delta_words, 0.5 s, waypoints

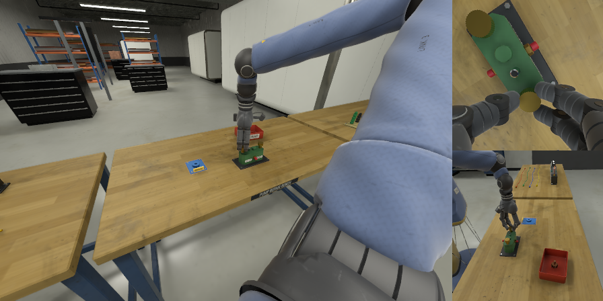R 81 374 657, 0 100 1, -15 1 -99, 15, tips 0 -20 177, 15 18 178, -15 18 177. Camera 478, 0 52 85, 100 0 0

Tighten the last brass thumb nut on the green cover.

R right 2 down 1 near 2 cw 55 close 15t500517493i500487496m500489496
